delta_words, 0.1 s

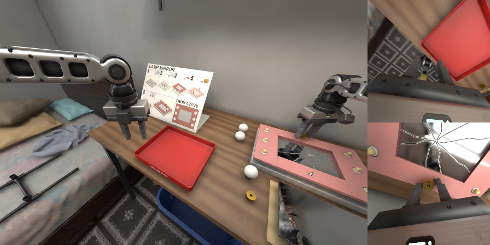R 501 338 387, 0 100 0, -100 0 -5, 38. L -161 275 311, 0 100 0, 100 0 3, 42. Base. Head 6 36. Camera 1176, 0 58 81, 100 0 0

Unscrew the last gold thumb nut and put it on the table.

R right 0 tipaway 0 close 19 B500500500
